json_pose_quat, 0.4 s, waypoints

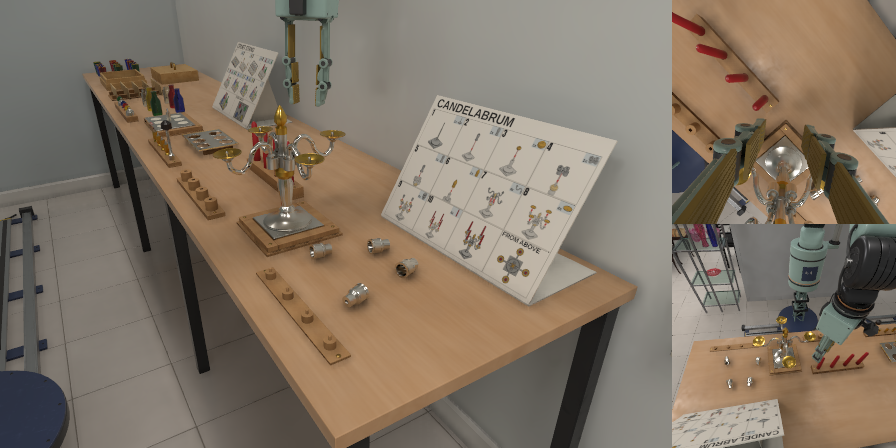R 927 -166 266, -6 -2 -100, 65 -76 -3, 52. Base. Camera 420 -1202 507, 43 78 -45, 87 -49 -2
{"arm": {"position": [0.927, -0.166, 0.266], "rotation": [0.003, -0.938, -0.345, 0.031], "gripper": 0.052}, "base": [0.000, 0.000, 0.000]}

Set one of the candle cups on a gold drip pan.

{"arm": {"position": [0.923, -0.316, 0.253], "rotation": [-0.015, -0.957, -0.279, 0.071], "gripper": 0.053}}
